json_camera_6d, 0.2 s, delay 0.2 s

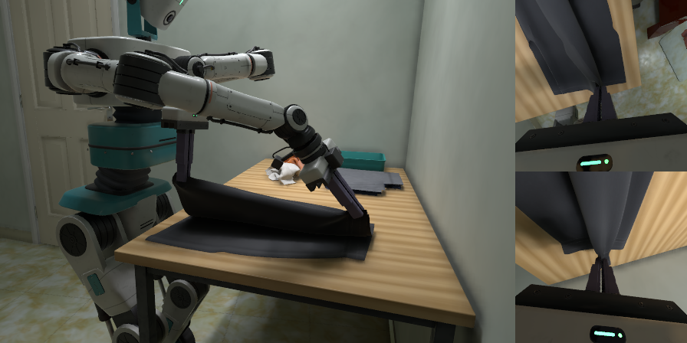R 226 89 783, 62 75 23, 39 -55 74, 4. L -184 12 850, -8 98 16, -42 11 -90, 4. Base. Camera 1120, 2 -98 -22
{"right": {"position": [0.226, 0.089, 0.783], "rotation": [-0.681, 0.362, 0.637, 0.395, -0.551, 0.735], "gripper": 0.004}, "left": {"position": [-0.184, 0.012, 0.850], "rotation": [0.906, 0.141, -0.400, -0.416, 0.108, -0.903], "gripper": 0.004}, "base": [0.000, 0.000, 0.000]}

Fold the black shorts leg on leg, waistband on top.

{"right": {"position": [0.222, 0.109, 0.776], "rotation": [-0.666, 0.335, 0.667, 0.382, -0.615, 0.690], "gripper": 0.002}, "left": {"position": [-0.196, 0.053, 0.836], "rotation": [0.905, 0.148, -0.399, -0.414, 0.093, -0.905], "gripper": 0.000}, "base": [0.000, 0.000, 0.000]}
